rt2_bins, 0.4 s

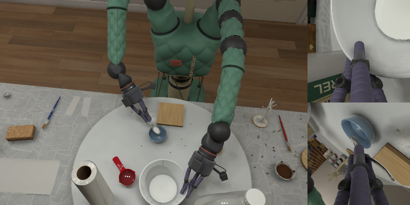R 626 -144 71, 49 59 -65, -42 -49 -76, 8. L 917 29 77, 71 -37 -60, -69 -54 -48, 11. Camera 1191 -59 966, -59 -6 -81, -12 99 1

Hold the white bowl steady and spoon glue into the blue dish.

0 134 135 138 82 166 124 238 128 128 128 128 128 128 238
